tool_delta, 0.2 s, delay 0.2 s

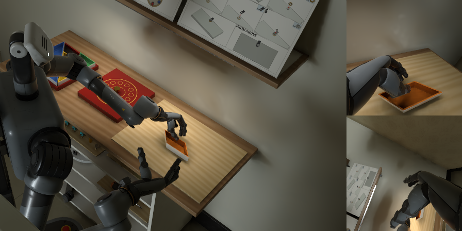R 74 993 835, 11 -13 99, 95 31 -7, 96, tips 17 -13 122, 29 106 123, 6 107 125, -18 107 121. L 184 1335 1257, 42 83 -36, -63 -2 -77, 20, tips 16 -29 124, 25 -65 124, 6 -64 124, -13 -40 66. Base. Camera 1399, 8 69 71, 99 -12 0

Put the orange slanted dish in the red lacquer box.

R500500500 L486501522502500499500t500500500i500500500m500500500r500500499 B500500500
